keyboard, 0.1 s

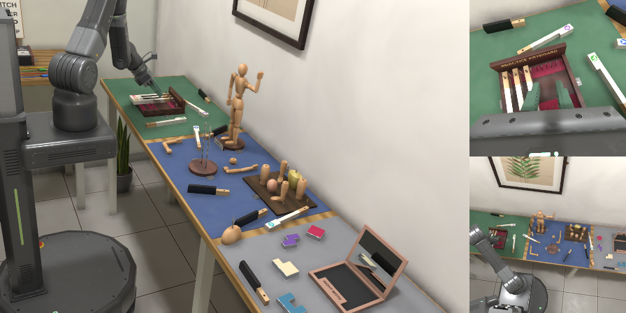R -236 717 1792, 62 76 18, 28 0 -96, 28. Base. Camera 799, 6 48 87, 99 -13 0

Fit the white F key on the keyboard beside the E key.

> d7 r3 s11 e4
